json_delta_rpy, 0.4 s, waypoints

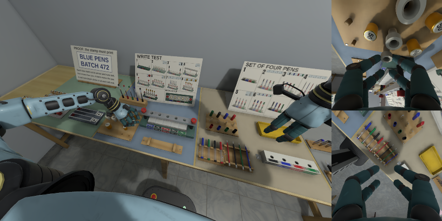R 391 -278 258, 0 0 -100, 76 -65 0, 30, tips 19 -23 131, 19 23 131, -19 24 131, -19 -23 131. L 427 280 53, 13 -48 -87, 97 26 1, 21, tips 19 18 131, 19 -19 131, -19 -13 130, -19 13 130. Base. Head 15 50. Camera 127 20 568, 62 17 -77, 26 -97 0

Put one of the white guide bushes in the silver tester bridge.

{"right": {"position": {"x": 0.6, "y": -1.0, "z": -0.5}, "thumb": {"thumb_x": 0.1, "thumb_y": -0.6, "thumb_z": 0.6}, "index": {"index_x": 0.0, "index_y": 1.2, "index_z": 0.4}, "middle": {"middle_x": 0.0, "middle_y": 0.6, "middle_z": -0.1}, "ring": {"ring_x": 0.0, "ring_y": 0.3, "ring_z": -0.1}}, "left": {"position": {"x": 0.0, "y": 0.0, "z": 20.0}, "rotation": {"roll": -0.3, "pitch": 0.1, "yaw": -0.3}, "grip": 0.04, "thumb": {"thumb_x": 0.0, "thumb_y": -13.0, "thumb_z": -5.0}, "index": {"index_x": 0.0, "index_y": 19.1, "index_z": -7.0}, "middle": {"middle_x": 0.0, "middle_y": 13.0, "middle_z": -6.0}, "ring": {"ring_x": 0.0, "ring_y": -12.8, "ring_z": -5.9}}, "base": {"forward": 0.0, "left": -0.7, "turn_left": 0.0}, "head": {"pan": 0.0, "tilt": -0.1}}
